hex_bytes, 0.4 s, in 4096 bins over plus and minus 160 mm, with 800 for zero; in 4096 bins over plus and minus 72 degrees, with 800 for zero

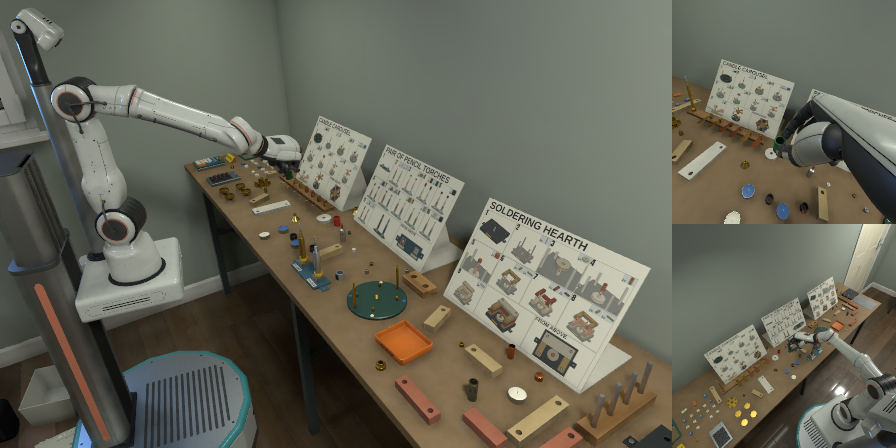R -211 573 1446, -5 89 44, 82 -21 53, 0, tips 20 66 176, 21 105 178, 9 64 89, -15 61 80, -31 60 73. Base. Camera 827, -3 48 88, 100 7 0

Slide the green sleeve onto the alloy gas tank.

801801802800800800FFF80080080080080080080080080080080080080080080085924A800
